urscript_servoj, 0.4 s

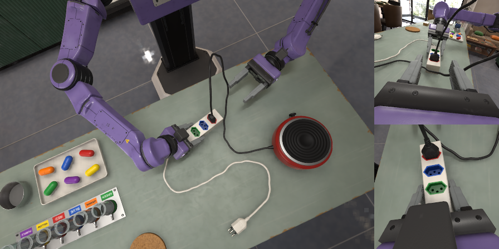R joints 70 44 106 72 92 95 69, 566 -156 831, -17 69 -71, 97 24 0, 52. L joints 91 53 68 107 31 -28 63, 521 26 907, 25 -96 -13, -97 -25 2, 58. Torso joints 651. Camera 729 -184 1519, -28 2 -96, 41 91 -10
servoj([1.2302, 0.7599, 1.8506, 1.2600, 1.6067, 1.6505, 1.2124]) # right
rq_move(114) # right
servoj([1.5837, 0.9331, 1.1813, 1.8684, 0.5408, -0.4846, 1.0931]) # left
rq_move(98) # left
set_torso([0.651])

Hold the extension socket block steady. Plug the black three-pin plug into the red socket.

servoj([1.2281, 0.7592, 1.8503, 1.2594, 1.6063, 1.6478, 1.2122]) # right
rq_move(142) # right
servoj([1.7189, 1.0487, 1.1012, 1.9345, 0.4810, -0.5567, 1.2306]) # left
set_torso([0.653])
